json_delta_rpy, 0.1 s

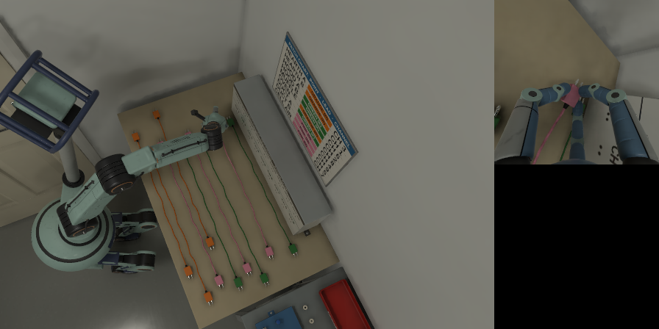R 509 399 58, 6 70 -71, 89 28 35, 20, tips 0 -19 146, 11 6 143, -19 13 146. Base. Camera 496 -347 1478, 9 35 -93, 100 -4 8

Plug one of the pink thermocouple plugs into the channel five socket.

{"arm": {"position": {"x": 3.6, "y": -7.2, "z": 10.0}, "rotation": {"roll": 0.0, "pitch": 0.0, "yaw": -1.0}, "grip": 0.04}}
